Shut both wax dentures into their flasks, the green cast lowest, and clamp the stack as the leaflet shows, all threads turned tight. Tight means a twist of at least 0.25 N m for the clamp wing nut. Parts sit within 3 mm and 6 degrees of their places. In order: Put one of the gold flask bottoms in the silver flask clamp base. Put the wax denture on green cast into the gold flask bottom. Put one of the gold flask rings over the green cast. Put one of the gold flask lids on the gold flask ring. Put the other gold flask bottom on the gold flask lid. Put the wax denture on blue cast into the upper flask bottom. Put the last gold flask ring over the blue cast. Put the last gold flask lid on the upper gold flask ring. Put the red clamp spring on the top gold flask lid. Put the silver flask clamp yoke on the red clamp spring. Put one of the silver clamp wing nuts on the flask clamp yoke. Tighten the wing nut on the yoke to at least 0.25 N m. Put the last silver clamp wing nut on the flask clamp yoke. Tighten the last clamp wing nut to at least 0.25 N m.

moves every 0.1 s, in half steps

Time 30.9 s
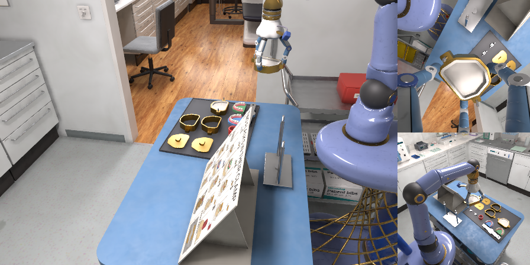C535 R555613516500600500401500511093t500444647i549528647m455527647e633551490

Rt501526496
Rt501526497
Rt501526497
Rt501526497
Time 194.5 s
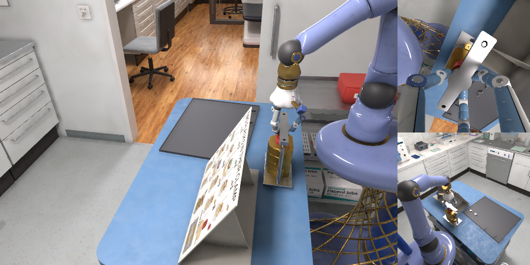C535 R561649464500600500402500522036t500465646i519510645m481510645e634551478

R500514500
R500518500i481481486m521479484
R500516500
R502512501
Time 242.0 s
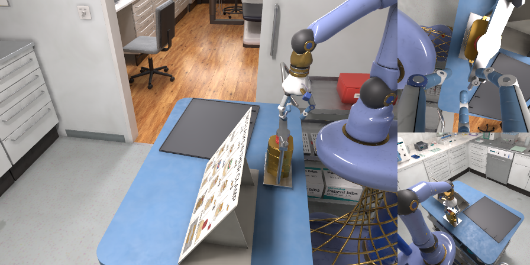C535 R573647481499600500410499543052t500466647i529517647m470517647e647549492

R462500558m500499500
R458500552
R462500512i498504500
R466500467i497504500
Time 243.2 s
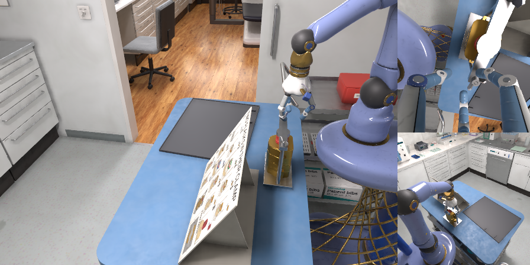C535 R574647480499600500410499543052t500466647i529518647m470517647e647549492

R462500558
R458500552
R462500512i498503500
R467500466i497503500
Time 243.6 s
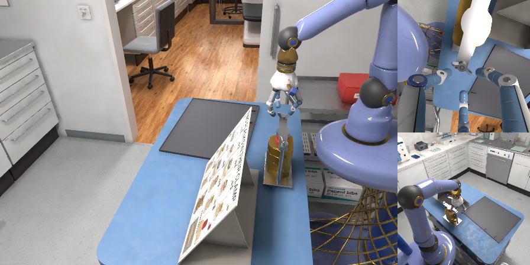C535 R566647488500600500410500543053t500466647i530517647m470517647e640550491

R470500439i499500500
R476500440
R507500462
R545500488
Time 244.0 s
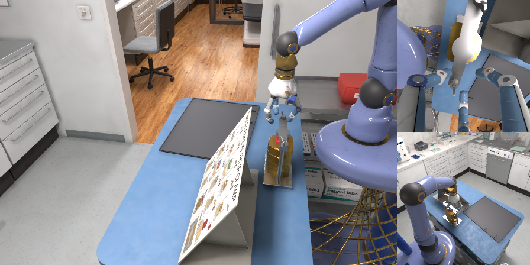C535 R562647478500600500410500543052t500466647i529517647m470517647e636550488

R571498504
R570500505
R545500504
hold
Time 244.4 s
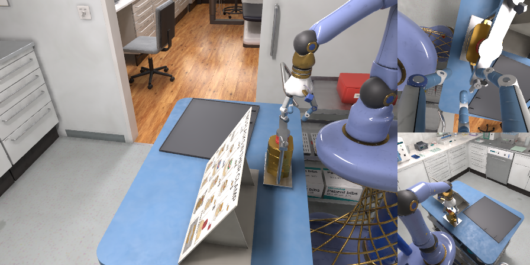C535 R575647478499600500410499543052t500466647i529517647m470517647e648549492

hold
hold
R485500524
R469500547
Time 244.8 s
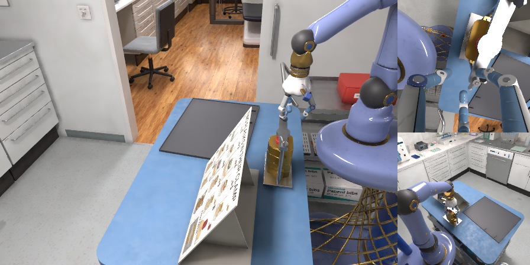C535 R573647481500600500410500543052t500466647i529517647m470517647e647549492

R459500559
R458500552
R462500512i498504500
R467500466i497503499
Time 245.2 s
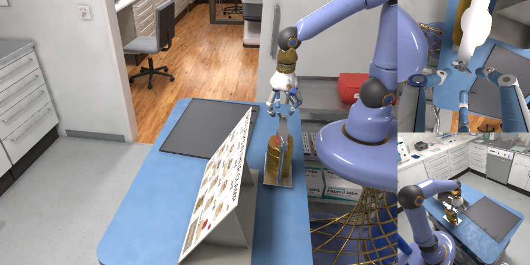C535 R565647487500600500410500543052t500466647i530517647m470517647e640550491

R470498439
R477498439
R508500460
R547502489
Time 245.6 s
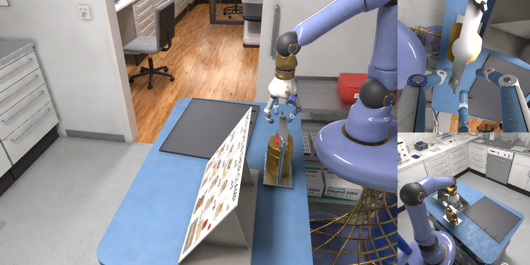C535 R564647477500600500410500543052t500466647i529517646m470517647e636550488

R570500505
R566500510
R528500527
R486498545
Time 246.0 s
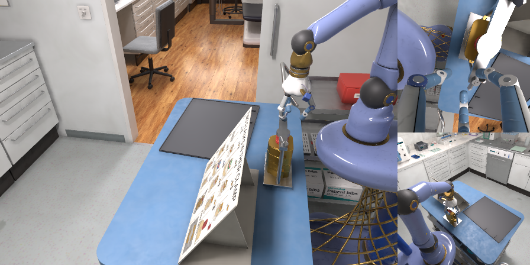C535 R573647481499600500410499543052t500466647i529517646m470517647e647549492

R462500558
R458500552
R462500512i498503501
R466500467i497503501
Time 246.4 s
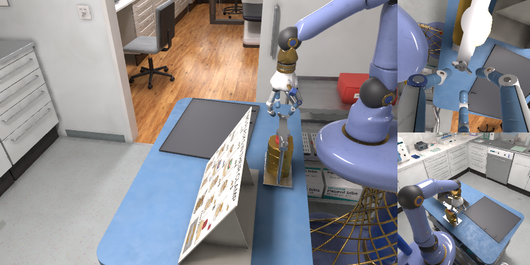C535 R565647487500600500410500543053t500466647i530517647m470517647e640550491

R470500439i499500500
R477500439
R508500460
R547500489
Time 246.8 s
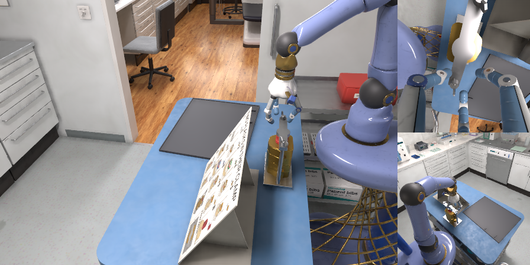C535 R564648477500600500410500543052t500466647i529517646m470517647e636550488

R571498504
R566500510
R528500527
R486500545
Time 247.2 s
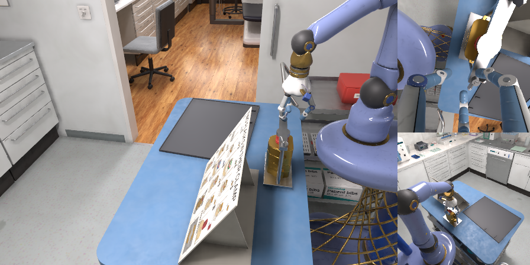C535 R573647481499600500410499543052t500466647i529517646m470517647e647549492

R460500557
R458500552
R462500512i499504501
R466500467i497503500
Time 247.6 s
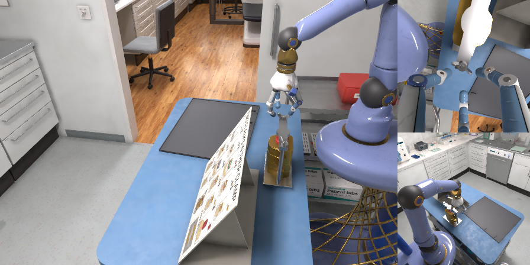C535 R565647487500600500410500543053t500466647i530517647m470517647e640550491

R468500438
R478500440
R510500461
R547500489
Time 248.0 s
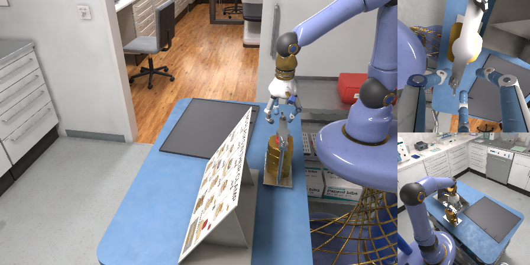C535 R562648478500600500410500543052t500466647i529517647m470517647e636550488

R571498504
R566500508t500503500i498498500m503498500
R530502512498492499500t500508500i493495500m499497500
R492502516499482497500t500512500i490494500
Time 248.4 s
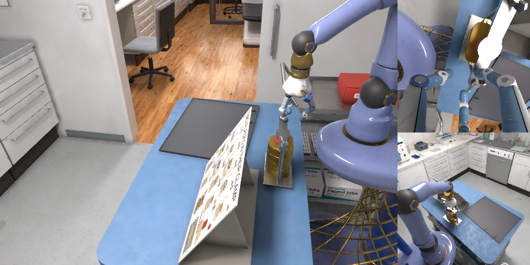C535 R573648479499600499408500540045t500471647i526515647m471517647e647549492

R477502514501476498500t500502499i497498499m504497499
R486502508500478500500t500504498i493496497m512493497
R492502505500486500500t500503500i497498500m504497500
R493502503t500503501m503498501
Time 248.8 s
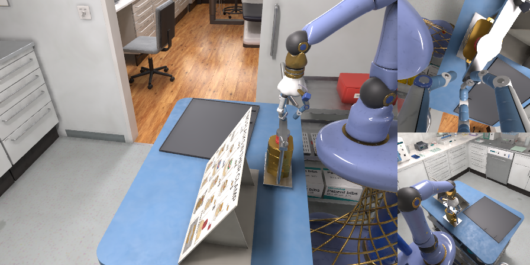C535 R570648481500600500404500528031t500477646i519511646m478513646e644550491

R494502501t500502501m502499501
R497500501m504498500
Rt500502499i497499499m503498499
Rt500506498i493496497m506497497
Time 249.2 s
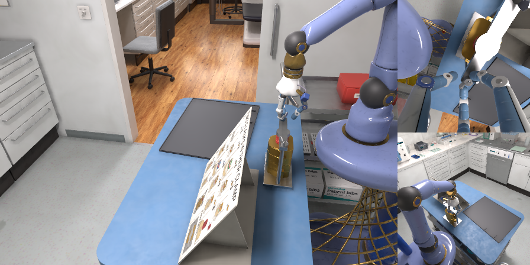C535 R570648481500600500404500528027t500479646i518510646m481511646e643550491

Rt500501500i499499500m501499500
Rt500502500i496498499m504498499
R502500501500504500500t500497501i502502501m498501501
R499500497500528500500t500498501i502502501m499501501
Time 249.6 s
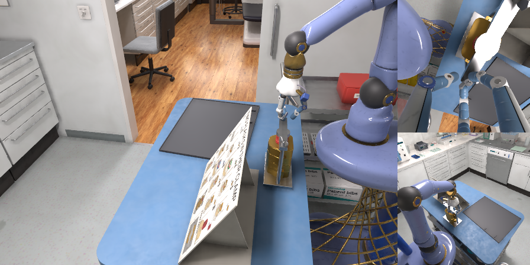C535 R570648481500600500405500531023t500480646i517510646m483510645e643550491

R498500496500558500500i503502501
R495500492500588500500
R494500494500608500500
R491500495500618500500m500499500
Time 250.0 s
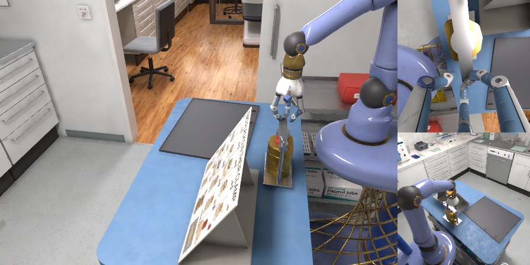C535 R569648480500600500443500582027t500479647i520509646m482512647e642550490

R491500495500620500500
R492500497499620502500i499503500
R490500501501620503500m500498500
R491500504500622500500i498504501
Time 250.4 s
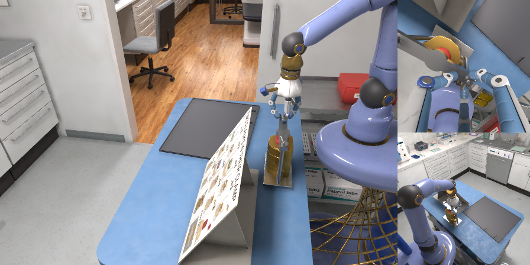C535 R567648479500600500526500597028t500479647i520508646m481512647e640550490

R491500506500620500500
R495500509500620500500
R497500508500614500500m501495500
R499500506500580500500i498509501m502493499
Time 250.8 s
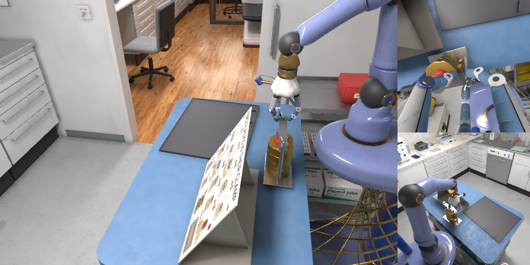C535 R565648481500600500588500548029t500479647i520501646m480517648e638550489

R502500504500542500500i498513501
R503500502502520501500i498515501m503490498
R503500502502516501500i498518502m504489498
R503500502500514500500i498519502m504488497
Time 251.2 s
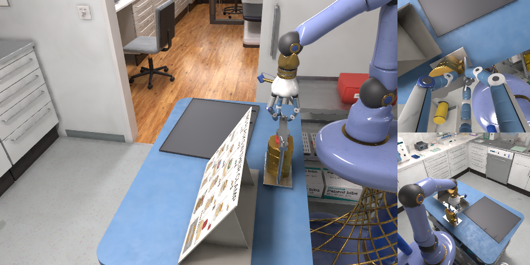C535 R565648481500600500594500534030t500479647i520499645m481519648e638550489

R503500502500516500500i498521502m503485497
R503500502500516500500i498522502m503483496
R503500502500516500500i498524502m503482496
R502500504500514500500i497525502m503481495
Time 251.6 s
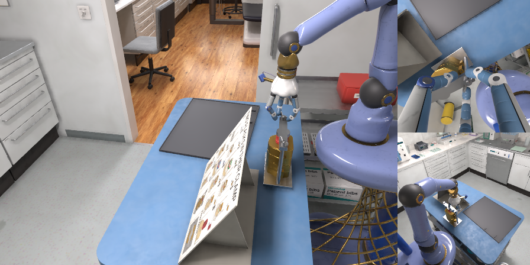C535 R565649481501600499597500525029t500479647i521500645m481518648e638550489

Ri497527502m503480495
Ri497528502m505482495
Ri498529502m506481495
R504500500i498530502m506480494
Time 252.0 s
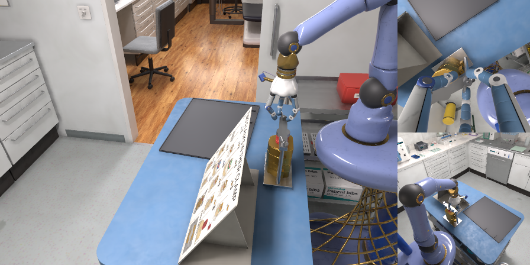C535 R565648481500600499597500524029t500479647i520502645m480518648e638550490

R504500500500492500500i498531501m507479493
R503500499500470500500i497532501m507478493
R504500498500450500500t500497500i500534500m505479493
R505500496500440500500i500533500m504478493
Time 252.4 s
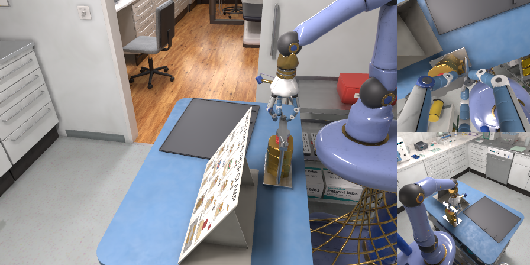C535 R565649481500600499588500548030t500477647i520509646m479514647e638550489

R507498497500440500500t500498500i500534499m504478492
R508492498500446500500
R507480500499454502500
R507466500500458500500
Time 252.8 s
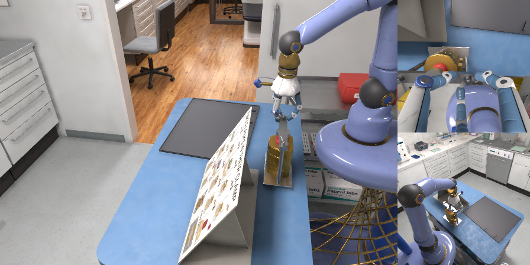C535 R565647480500600499563500578041t500476647i521531647m476501645e639550490

R508450503500466500500t500494500i501526497m502491495
R507442500500472500500t500489500i510490501m493508501
R515436502500482500500t500484500i514484501m484522506
R532436506t500486500i513484501m484523506
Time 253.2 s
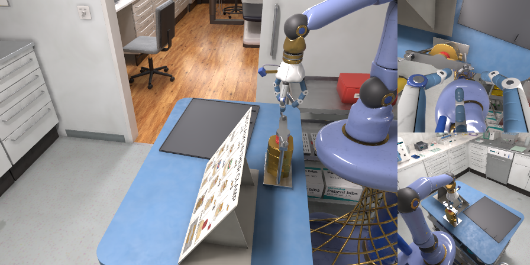C535 R568634480499600499549501587056t500463647i531527647m471509645e645549491

R547442508m489517503e556502520
R560454509i504497500e564504526
R566464510
R563474508
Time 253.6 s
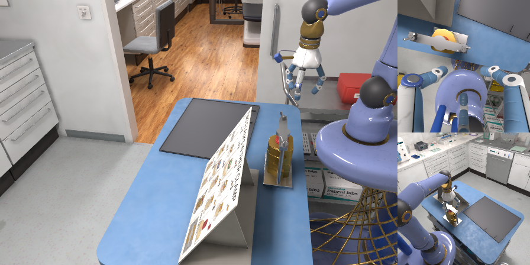C535 R580625482499600500549501587070t500457647i537522647m463521647e659550495

R552484507499500497500
R539490505
R524494503
R509496501
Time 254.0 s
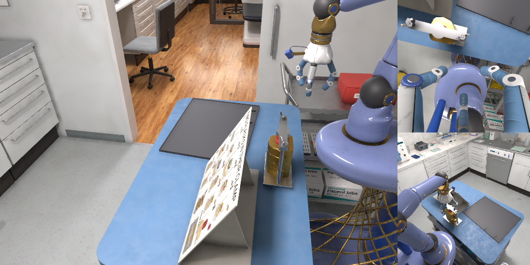C535 R588623483500600499549501587070t500457647i537522647m463521647e668552498

hold
hold
hold
R489508498500498500500t500505500i496497500m504498500
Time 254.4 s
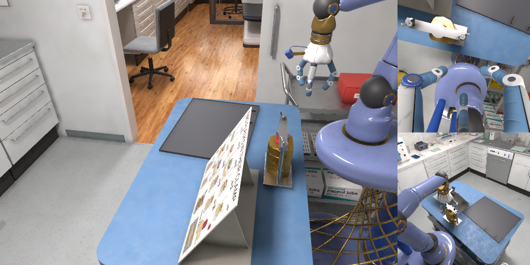C535 R587623483500600499548501587070t500457647i537522647m463521647e668552497

R479516496t500511500i491494500m509495500
R466524493500498500500t500512500i489494500m510494500
R459530494500496500500t500513500i489494500m510494500
R457532494t500511500i490494500m510494500
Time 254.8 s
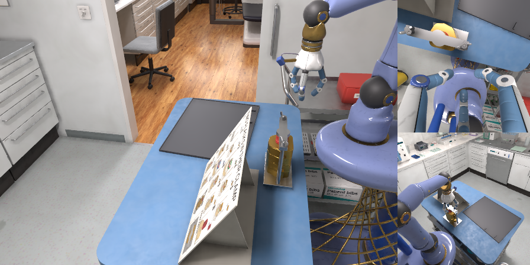C535 R580628482501600499546500589043t500472647i526515647m474515647e660550495

R458532493499496502500t500504499i495497499m505497499
R458532493501496503500t500502500i498499500m501499500
R458532493502494501500t500501500i499499500m501500500
R459534494t500505499i495497498m505497499
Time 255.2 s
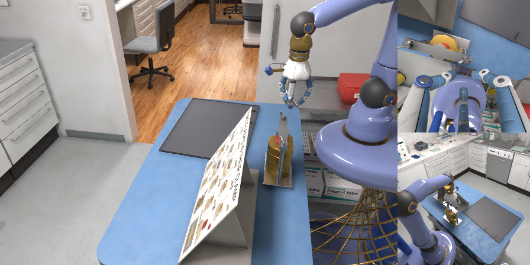C535 R571635480501600500543500590034t500476647i522512647m478513646e650549492

R464538494499496502500t500502500i498499500m502499500
R474542496499496502500t500502499i497499499m502499499
R485544498499496502500t500499501i501501501m500500501
R494536499
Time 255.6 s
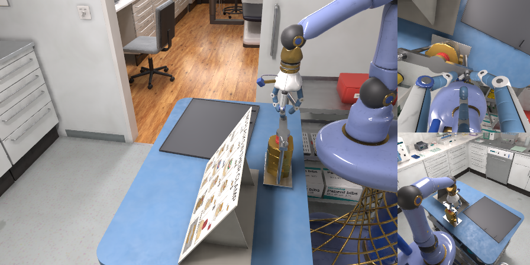C535 R566644479501600499541500591029t500478646i519511646m480511646e641550490

R498526499
R500518500500498500500
R500516500
R500510500
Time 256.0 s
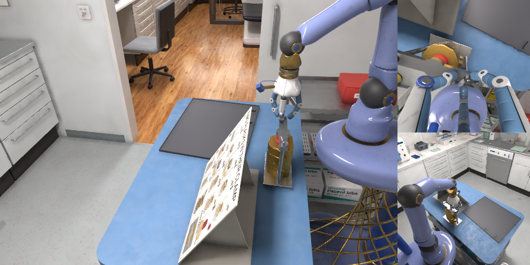C535 R566648479501600499540500592030t500477647i520512647m480511647e639550490

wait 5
R500500500
hold
hold
hold
hold
R500500500
hold
hold
R500502500
hold
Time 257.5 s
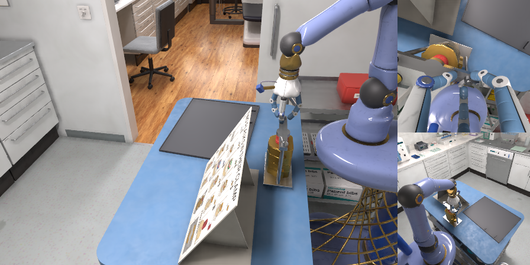C535 R566649479501600499540500592030t500477647i520512647m480511647e639550489

hold
hold
hold
R499500502500524500500t500502499i499499499m501499499e501504475
R498500503500552500500i499499500m501499500e503502450
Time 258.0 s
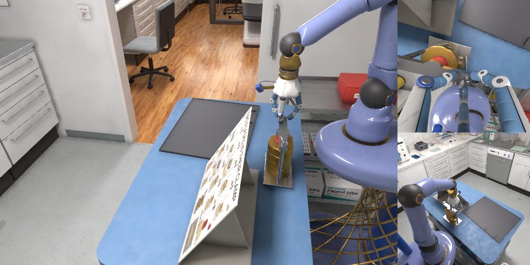C535 R566649479501600499549500587029t500478647i519511646m481511646e639550489

R497498505500578500500i499499500e504508406
R493494507502606501500
R494490510502636504500t500501500i498500500m503498498
R492488509506646506500t500502500i494500499m507496496
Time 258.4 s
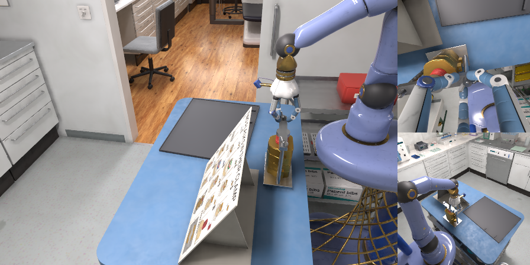C535 R565649481502600499589499546025t500481645i519503644m481513647e636551477

R496488507506620506500t500503500i493502499m509495496
R500492507502572501500e496528420
R501496506500534500500t500496502i500512503m500491499e493518451
R500496500500514500500i502516504m500489499
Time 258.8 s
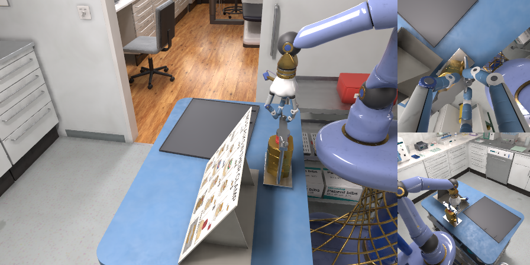C535 R565649482500600499600500502028t500482646i519496644m482521648e637557458

Ri502519505m500486498
Ri501521504m501484497
Ri501522504m502482497
Ri501524504m502481496
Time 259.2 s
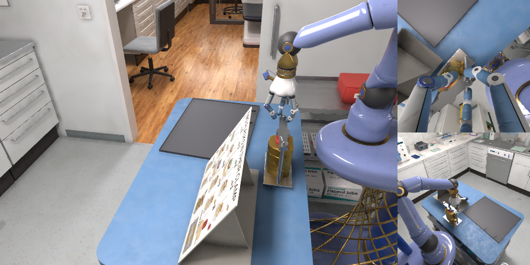C535 R564649482500600499600500501031t500479647i520497644m481522648e637557457

R502500501500500500500i501525504m503479495
Ri501527504m503478495
Ri502529504m504476494
Ri502530503m505475493
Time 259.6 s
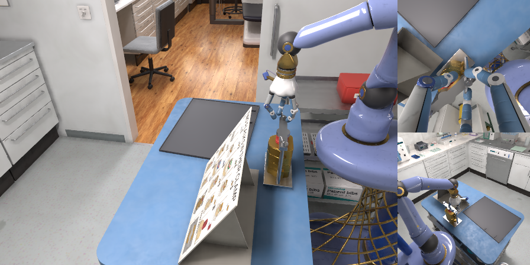C535 R564649482500600500600500503031t500479647i520499645m480521648e637557458

Ri502532503m505473492
R504498498500494500500i501533503m506472492
R506498494500472500500i501534503m506471491
R507500493501452498500t500497500i503536503m504472491
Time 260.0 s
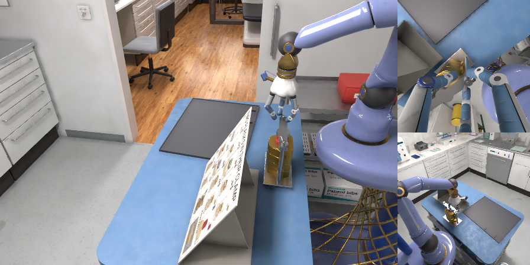C535 R565649482499600500598501518030t500479647i522502645m480517648e638556459

R507500493499440497500i503537502m505475491
R507496493498440499500i503537501m504475490
R508492495498448499500i501537500m504476490e510484548
R508482498498454499500i500534499
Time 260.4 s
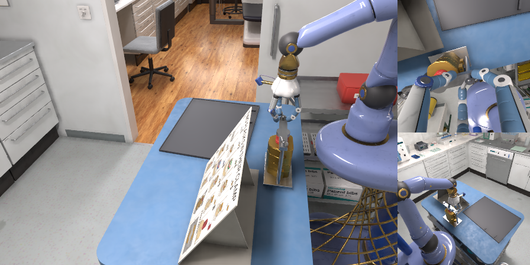C535 R565648479500600500582500557034t500476647i524516648m479501643e639553467

R506468501498460499500i499533499
R510468504498470499500i496525497m501505502e514496508
R504480498500484500500i498487501m497517508e507510462
Ri497475501m496518508e496522427
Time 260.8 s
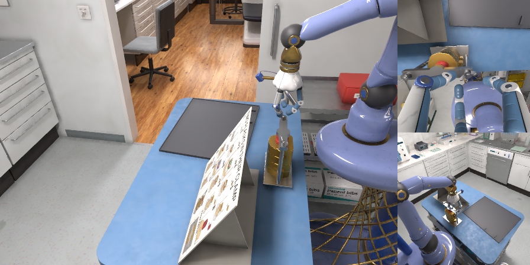C535 R566642480500600500571500571039t500476647i522534647m482503644e642552469

Ri498474500m496512505e488532413
Rm498506502e484538412
R500498500i499493499e481544413
Rm500502500e477550415
